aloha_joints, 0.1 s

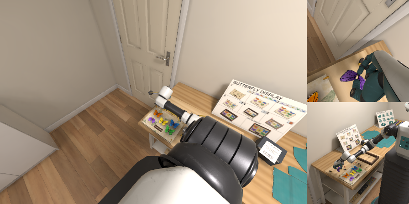R joints -4 40 93 9 -72 60, 388 -539 75, -7 0 -100, 59 -81 -4, 6, tips 18 32 107, 18 61 108, 7 45 64, -11 42 58, -22 42 52. Torso joints 439. Base. Head -46 49. Camera 45 -62 739, 46 -47 -75, -72 -70 0
[-0.068, 0.706, 1.616, 0.153, -1.251, 1.053, 0.06, 0.018, 0.032, 0.107, 0.018, 0.061, 0.108, 0.007, 0.045, 0.064, -0.011, 0.042, 0.058, -0.022, 0.042, 0.052, 0.439, 0.000, 0.000, 0.000, -0.800, 0.849]

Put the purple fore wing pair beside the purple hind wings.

[-0.098, 0.776, 1.685, 0.307, -1.195, 0.845, 0.00, 0.018, 0.035, 0.104, 0.019, 0.056, 0.106, 0.007, 0.045, 0.064, -0.011, 0.042, 0.057, -0.021, 0.041, 0.053, 0.439, 0.000, 0.000, 0.000, -0.799, 0.849]
